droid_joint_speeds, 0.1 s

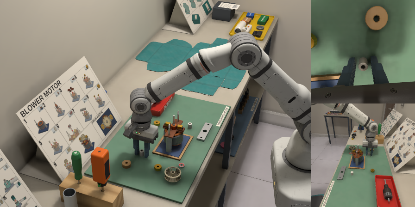R joints -11 38 86 0 56 -64, 655 112 23, 0 0 -100, 97 -26 0, 27. Torso joints 344. Camera 421 1345 1067, 12 -82 -55, -99 -14 0

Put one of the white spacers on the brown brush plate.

[0.00, 0.00, 0.00, 0.00, 0.00, 0.00, 1.00, 0.000]
